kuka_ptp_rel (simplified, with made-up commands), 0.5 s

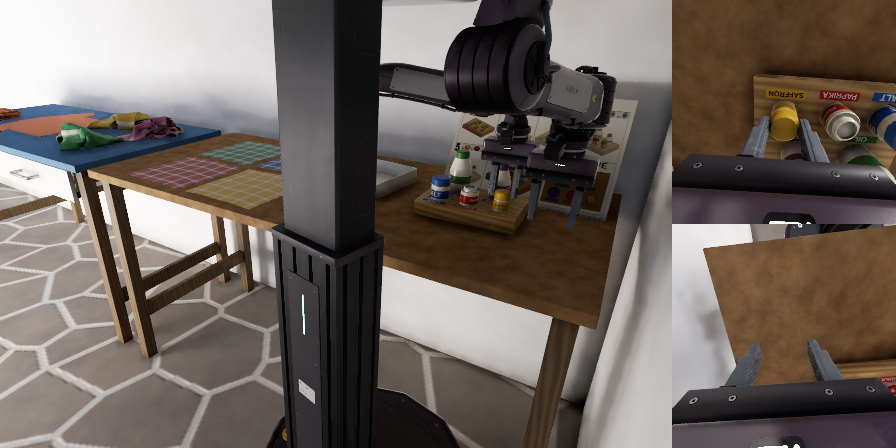R joints -34 3 5 115 -33 -79 18, 260 -226 902, 0 0 -100, -20 98 0, 58. L joints 7 -7 -44 73 0 -83 56, 376 -76 883, 0 0 -100, -20 98 0, 36. Torso joints 946. Base. Camera -568 -489 1232, 64 65 -41, 71 -70 -1

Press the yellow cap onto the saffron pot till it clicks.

R: PTP_REL {A1 -0.15, A2 0.15, A3 -0.09, A4 0.04, A5 0.08, A6 0.18, A7 0.08}
L: PTP_REL {A1 -0.19, A2 0.17, A3 -0.15, A4 1.30, A5 0.10, A6 -1.02, A7 0.03}
L: GRIP(0.2)
